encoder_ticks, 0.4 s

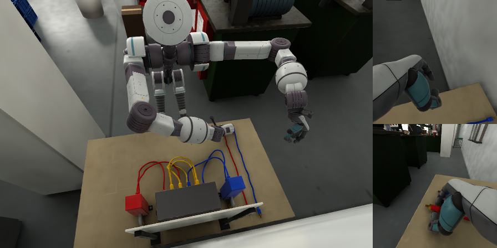R joints 125 2 -119 95 -37 30 154, 459 310 -1, -50 0 -87, 1 100 0, 16, tips 25 32 133, 26 84 135, 9 55 93. L joints 147 80 -112 103 -108 78 -51, 734 573 220, 48 -37 -80, 0 -91 42, 16, tips 24 -33 133, 25 -84 135, 9 -54 93. Torso joints 391. Base. Camera 1072 -98 1069, -54 13 -83, 19 98 3
3472,2065,696,3125,1630,2384,3798,16,25,32,133,26,84,135,9,55,93,3723,2962,769,3222,822,2931,1468,16,24,-33,133,25,-84,135,9,-54,93,391,0,0,2048

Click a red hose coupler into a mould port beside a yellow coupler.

3473,2066,697,3123,1631,2387,3796,8,24,37,133,26,76,135,8,55,93,3723,2962,770,3223,822,2931,1468,16,24,-32,133,26,-84,135,9,-54,92,391,0,0,2048
